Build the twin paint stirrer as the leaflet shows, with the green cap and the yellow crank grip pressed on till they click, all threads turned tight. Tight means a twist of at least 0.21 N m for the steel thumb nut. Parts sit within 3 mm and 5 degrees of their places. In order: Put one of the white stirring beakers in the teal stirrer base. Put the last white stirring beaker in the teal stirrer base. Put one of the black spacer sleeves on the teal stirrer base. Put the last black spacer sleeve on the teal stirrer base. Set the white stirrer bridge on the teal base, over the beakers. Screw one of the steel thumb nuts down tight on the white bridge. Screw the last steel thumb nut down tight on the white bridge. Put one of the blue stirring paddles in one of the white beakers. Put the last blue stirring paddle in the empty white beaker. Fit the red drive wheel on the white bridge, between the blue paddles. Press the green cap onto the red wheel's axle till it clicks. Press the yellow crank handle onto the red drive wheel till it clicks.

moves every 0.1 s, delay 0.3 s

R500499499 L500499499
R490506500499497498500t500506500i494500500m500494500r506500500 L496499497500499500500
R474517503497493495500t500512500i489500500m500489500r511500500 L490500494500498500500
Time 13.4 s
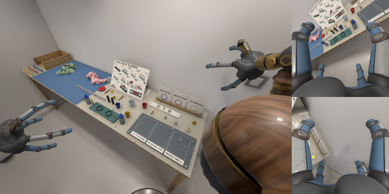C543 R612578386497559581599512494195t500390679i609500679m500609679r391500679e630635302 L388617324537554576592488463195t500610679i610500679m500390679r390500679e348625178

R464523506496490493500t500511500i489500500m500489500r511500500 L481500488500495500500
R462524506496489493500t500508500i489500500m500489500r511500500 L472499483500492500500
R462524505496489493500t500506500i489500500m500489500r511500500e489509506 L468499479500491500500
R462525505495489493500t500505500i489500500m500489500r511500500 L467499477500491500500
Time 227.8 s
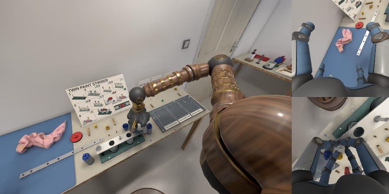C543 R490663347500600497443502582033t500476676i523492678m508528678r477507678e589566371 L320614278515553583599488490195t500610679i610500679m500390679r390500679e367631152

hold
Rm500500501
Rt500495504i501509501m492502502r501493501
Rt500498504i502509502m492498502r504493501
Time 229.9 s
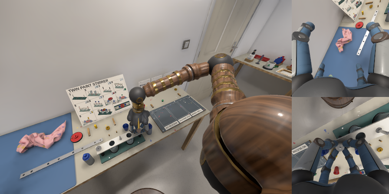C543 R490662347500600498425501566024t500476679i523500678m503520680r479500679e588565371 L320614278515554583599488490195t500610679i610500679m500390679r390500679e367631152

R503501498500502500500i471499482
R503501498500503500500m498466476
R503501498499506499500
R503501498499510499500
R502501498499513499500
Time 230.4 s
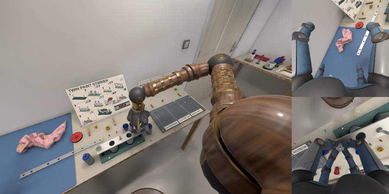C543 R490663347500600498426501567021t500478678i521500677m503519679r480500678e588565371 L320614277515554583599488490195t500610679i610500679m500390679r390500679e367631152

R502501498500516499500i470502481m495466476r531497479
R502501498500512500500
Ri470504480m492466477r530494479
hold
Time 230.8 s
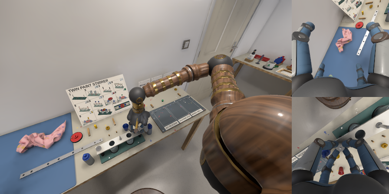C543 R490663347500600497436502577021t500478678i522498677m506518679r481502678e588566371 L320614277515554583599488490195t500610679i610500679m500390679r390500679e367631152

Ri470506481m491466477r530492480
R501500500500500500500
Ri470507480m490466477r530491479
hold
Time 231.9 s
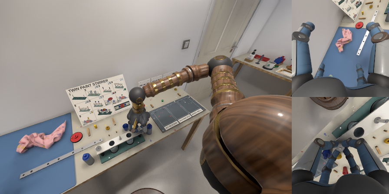C543 R490663347500600498444502583021t500477678i522497677m507518679r481503678e589567371 L320614278515554583599488490195t500610679i610500679m500390679r390500679e367631152

Rt500497499i503501499m499503499r497499499
Rt500493500i507502501m496512500r491498500
Ri508502502m495513501r491498501
Rt500497501i505502502m495509501
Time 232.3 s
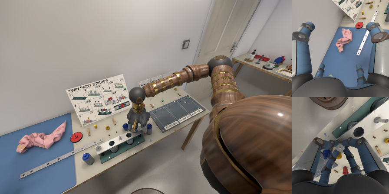C543 R490663347500600498444502583026t500475678i524497677m507520678r479503678e589567371 L320614278515554583599488490195t500610679i610500679m500390679r390500679e367631152

Rt500500501i501501501m496503501r497499501
Rm498499500
Rr500499500
hold
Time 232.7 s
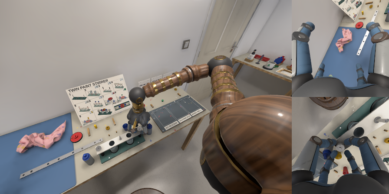C543 R490663347500600498444502583043t500469678i531499679m502532679r470501679e588567371 L320614277515554583599488490195t500610679i610500679m500390679r390500679e367631152

hold
R502499497501501500500t500504500i497501500m500497500r503500500
R502499495502501500500t500505500i495501500m500495500r505500500
R501499496t500505500m500495500r505500500
Rt500505500i495500500m500495500r505500500
R501500499t500505500i495500500m500500499r505500500
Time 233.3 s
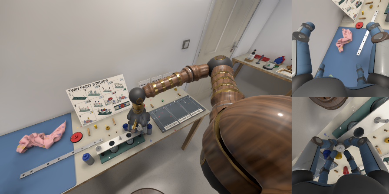C543 R490663346500600499445501584039t500471679i529500679m500529679r471500679e588567371 L320614277515554583599488490195t500610679i610500679m500390679r390500679e367631152

R502500499500501500500t500505500i495500500m500502500r505500500
R502500499500502500500t500506500i495500500r500500499
R501500499500504500500t500506500i495500500
R500500499500508500500t500505497i492500496m500493497r510499496
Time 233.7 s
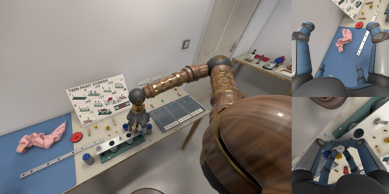C543 R490663346500600499445501584029t500478679i524500679m500526679r476500680e588567371 L320614277515554583599488490195t500610679i610500679m500390679r390500679e367631152

R500500500500512500500t500515490i477500486m500477488r527500486
R501500501500517500500t500524482i464500473m500463476r540500474
R501500500501520500500t500527481i461501470m498461473r542500470
R500499500501514500500r539501472e499502501
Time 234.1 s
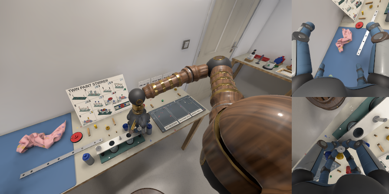C543 R490663346500600499453501588025t500481679i520500679m500526678r477500679e588568371 L320614278515553583599488490195t500610679i610500679m500390679r390500679e367631152

Ri463505472m493462474
Rt500524483i465508474m491462474
Ri466509474
R501498502500502501500t500524484m490462473
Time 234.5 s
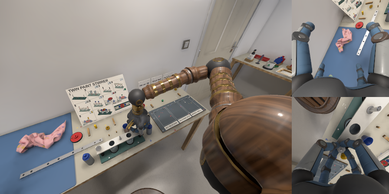C543 R490663345501600500473501596021t500484677i517494677m506524677r480499678e588570371 L320614278515554583599488490195t500610679i610500679m500390679r390500679e367631152

R501498502500510501500
R501498502500518500500i466510474m489461472
R501498502500522500500t500523484i467511474m487461472r539499471e502503500
R501498502500522500500t501522485i467513475m484461472r540497471
R501498502501514500500t501522485i468515476m482462473r539495472
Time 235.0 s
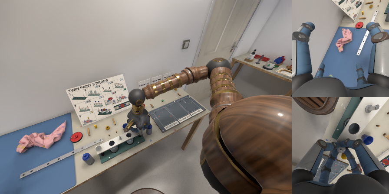C543 R490663345500600499480501598020t500485676i516494676m506525677r480500678e588570371 L320614278515554583599488490195t500610679i610500679m500390679r390500679e367631152

R501498502501506501500t501522485i469517476m479462473r539492471
R502498502t501522485i470519477r539491471
Rt501522485i470520477m478462472r539490471
R502498502500503500500t501521485i470521477m477462472
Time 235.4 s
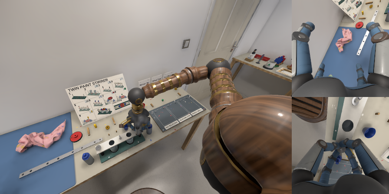C543 R490662345501600499506501600019t500485676i515492676m510524677r480504678e588570371 L320612278515554583599488490195t500610679i610500679m500390679r390500679e366630152

R502498502500513500500t502521486m476461472r539489471
R502498502500522501500t502521486i470523478m475461472r539488471
R502498502501517501500t502521486i471524478m474461471r539487470
Rt502521486i470527476m484460471r541487467
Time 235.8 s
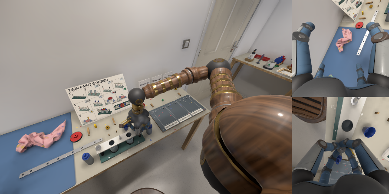C543 R490662345501600499508501600020t500485676i515492676m510524677r480504678e588571371 L320612278515554583599488490195t500610679i610500679m500390679r390500679e366630152

R501498502500503500500t502521486i469529476r541486468
Rt502521486r540485469
Rt502521486m485460470r539485470
R501500500500500500500t502521486r538485470
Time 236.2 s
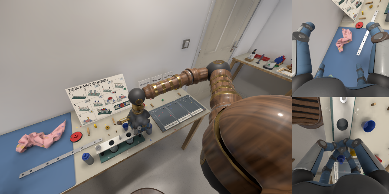C543 R490662345500600500526500597021t500485676i516490676m500526678r481504677e589573371 L320612278515554583599488490195t500610679i610500679m500390679r390500679e366630152

Rt502521486i469529475r538484470
Rt502521486
Rt502521486
Rt501518488i470521477m488464475r536491473
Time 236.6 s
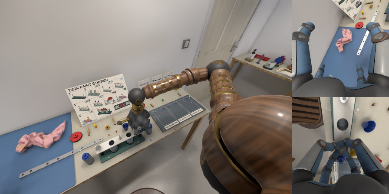C543 R490662345501600500525500597021t500485676i516491676m500526678r481503677e588573371 L320612278515554583599488490195t500610679i610500679m500390679r390500679e366630152

Rt501508496i488511494m496484492r516495492
Rt500499500i501500500m500500501r500499500
Rt500499500m500501500r499499500
Rt500498500i501501500m499501500r498499500
Rt500499499i502502499m498502499r498499499
Rt500496500i505503500m498504500r496499500
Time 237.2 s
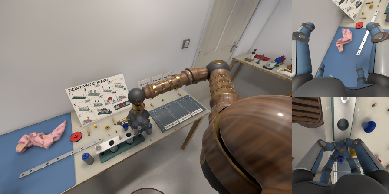C543 R490661345501600500524500597023t500484677i517490677m501527678r480504678e588572371 L320612278515553583599488490195t500610679i610500679m500390679r390500679e366630152

R502500499t500489500i512505501m499509500r491497500
Rt500489501i514506502m499510501r490497500
Rt500493501i509508502m500510501r493498500
Rt500497501i503506502m500505501r498499501
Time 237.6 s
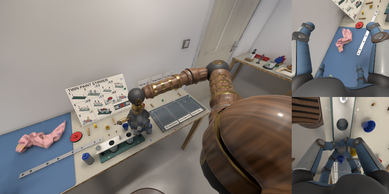C543 R490662345501600499526500597028t500481677i519490676m500528678r477503678e588573371 L320613278515554583599488490195t500610679i610500679m500390679r390500679e366630152

Rt500499501i502505501m500501500r499499501
Ri500502501m500496500r501500501
Rr501500500
Rm500496500
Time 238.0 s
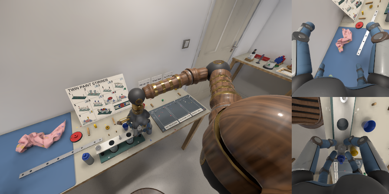C543 R490661345501600499526500597049t500470678i530498678m500539679r468500678e589573370 L320612278515554583599488490195t500610679i610500679m500390679r390500679e366630152

R501499500t500501500i499501500m500495500r503500500
R502489501501502501500t500502500i498501500
R503476502502501501500m500495500r503500500
R510469504504496502500m500495500
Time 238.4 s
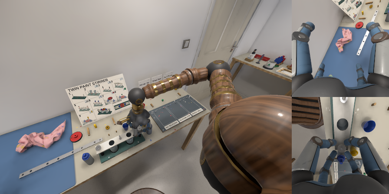C543 R490661345501600499526500597045t500470679i530499678m500535679r469500679e589573370 L320612278515554583599488490195t500610679i610500679m500390679r390500679e366630152

R518470508507490504500t500507497i490500496m500490496r511500495e527474487
R527477513506486503500t500500501i500500501m500499500r501500500
R532486517503484500500t500502500i497500499m500496499r504500499
R530496517498484498500t500497501i504500502m500503502r495500502
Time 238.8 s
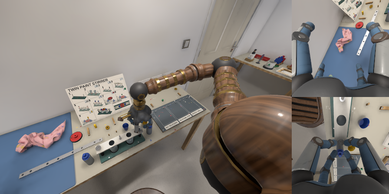C543 R491653346499600503525498597039t500472679i528500678m500530679r472500679e592567369 L320613277515554583599488490195t500610679i610500679m500390679r390500679e366630151

R525504516494486496500t500499500
R516511510494490496500
R507515504497495498500
R502511500499498499500
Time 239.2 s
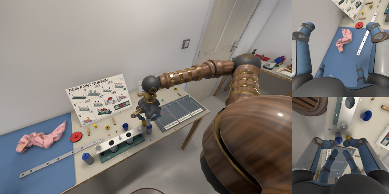C543 R504647354497600505499495600033t500473678i526500678m500526678r475500678e608561360 L319613278515553583599488490195t500610679i610500679m500390679r390500679e366630152

R501504499
hold
hold
hold
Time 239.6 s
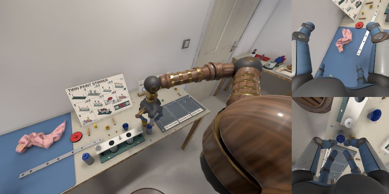C543 R507652356499600500492500600035t500473678i527500679m500528679r473500679e610563359 L320613278515554583599488490195t500610679i610500679m500390679r390500679e366630152

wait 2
R499508498t500503500i496500500m500496500r504500500e496501503
R497517498t500504500
R498519499i495500500m500495500r504500500
R500517499t500504500i495500500m500495500r505500500
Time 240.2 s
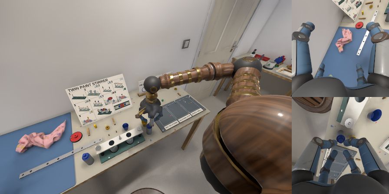C543 R507652356499600500492500600035t500473678i527500679m500528679r473500679e610563359 L320613278515554583599488490195t500610679i610500679m500390679r390500679e366630152

R501513499t500504500i495500500m500495500
R501509500t500504500i495500500m500495500r505500500
R501505500t500504500i495500500m500495500r505500500
Rt500504501i495500500m500495500r505500500
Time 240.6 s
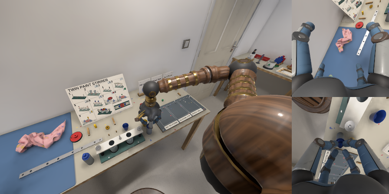C543 R506659355500600500492500600026t500477678i523500679m500523679r477500679e608567360 L320613278515554583599488490195t500610679i610500679m500390679r390500679e366630152

R501500499t500504501i495500500m500494500r505500500
Rt500505500i494500500m500494500r505500500
Rt500506499i499500499m500499499r501500499
Rt500505497i493500496m500493496r507500496
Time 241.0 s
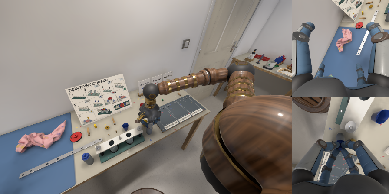C543 R506662355499600500492500600015t500482679i517500679m500517679r483500679e608569360 L320612278515554583599488490195t500610679i610500679m500390679r390500679e366630152

Rt500509494i486500491m500486491r514500491
Rt500512492i480499488m500480488r519500488
hold
hold
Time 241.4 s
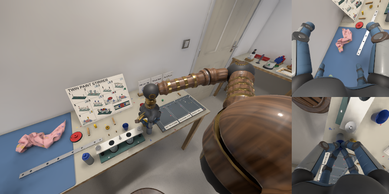C543 R506662355499600500492500600011t500486680i516501680m500516680r484500679e608569361 L320613278515554583599488490195t500610679i610500679m500390679r390500679e366630152

R502484499
R502467499e502478498
R501454499e502470497
R500449499500499500500e502469496
